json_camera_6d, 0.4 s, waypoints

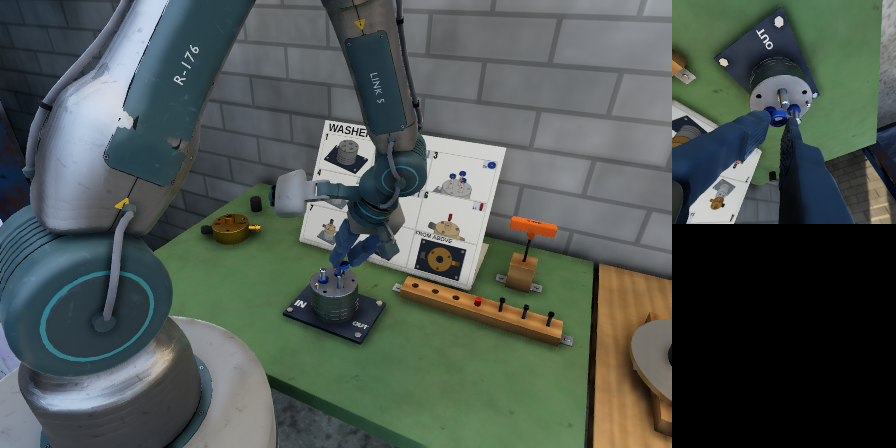R 6 62 801, -35 60 72, -92 -8 -38, 17. Base. Camera 601, -2 -85 -52
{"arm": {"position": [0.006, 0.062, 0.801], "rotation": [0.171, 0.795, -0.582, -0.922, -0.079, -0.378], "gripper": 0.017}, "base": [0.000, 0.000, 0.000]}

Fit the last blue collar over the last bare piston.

{"arm": {"position": [0.007, 0.067, 0.799], "rotation": [0.184, 0.796, -0.577, -0.917, -0.072, -0.391], "gripper": 0.014}, "base": [0.000, 0.000, 0.000]}
